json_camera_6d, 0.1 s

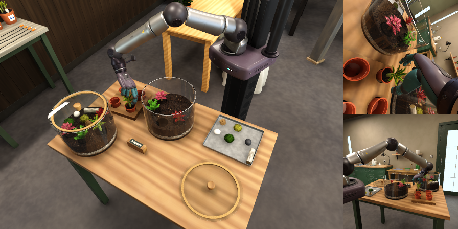R -228 -88 1170, -19 81 56, 72 50 -48, 80, tips 15 -1 124, 24 94 126, 6 94 125, -10 40 66, -21 39 59. Base. Camera 930, -4 -66 -75
{"arm": {"position": [-0.228, -0.088, 1.170], "rotation": [0.664, -0.311, 0.680, 0.723, 0.502, -0.475], "gripper": 0.080, "thumb": [0.015, -0.001, 0.124], "index": [0.024, 0.094, 0.126], "middle": [0.006, 0.094, 0.125], "ring": [-0.010, 0.040, 0.066], "little": [-0.021, 0.039, 0.059]}, "base": [0.000, 0.000, 0.000]}

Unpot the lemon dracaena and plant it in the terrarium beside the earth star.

{"arm": {"position": [-0.228, -0.086, 1.172], "rotation": [0.664, -0.310, 0.681, 0.722, 0.502, -0.475], "gripper": 0.080, "thumb": [0.015, -0.001, 0.124], "index": [0.024, 0.094, 0.126], "middle": [0.006, 0.095, 0.125], "ring": [-0.010, 0.040, 0.066], "little": [-0.022, 0.039, 0.059]}, "base": [0.000, 0.000, 0.000]}
